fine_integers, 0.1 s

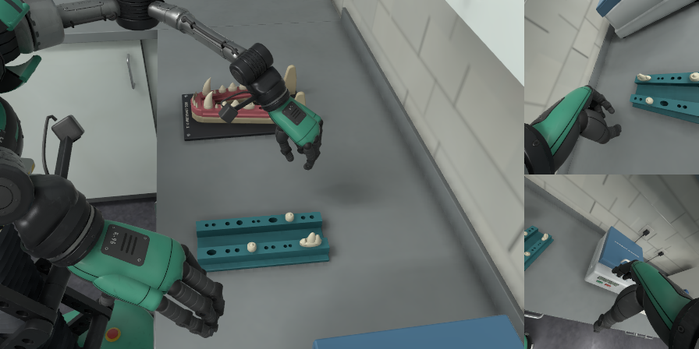R 426 -278 323, 0 0 -100, 100 0 0, 96, tips 15 -12 123, 21 106 124, 4 106 125, -13 107 122, -28 104 102. L 601 158 132, 11 15 -98, -83 55 -1, 13, tips 15 -27 125, 15 -67 126, 6 -43 74, -10 -40 66, -22 -39 59. Camera 537 -549 800, -1 70 -71, 100 4 3
42643,-27807,32306,22213,22206,-8,9600,1494,-1203,12307,2112,10564,12424,395,10632,12533,-1255,10668,12163,-2815,10435,10223,60150,15847,13235,-14108,26194,1197,1340,1481,-2702,12452,1491,-6739,12569,649,-4347,7417,-1026,-4041,6563,-2154,-3930,5935

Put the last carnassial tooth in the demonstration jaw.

42646,-27829,32297,22233,22192,-5,9600,1492,-1200,12307,2113,10562,12425,393,10631,12533,-1256,10666,12164,-2816,10434,10224,60709,13544,12998,-11749,27274,979,1343,1498,-2754,12454,1479,-6703,12561,635,-4363,7378,-1031,-4081,6500,-2123,-3933,5944
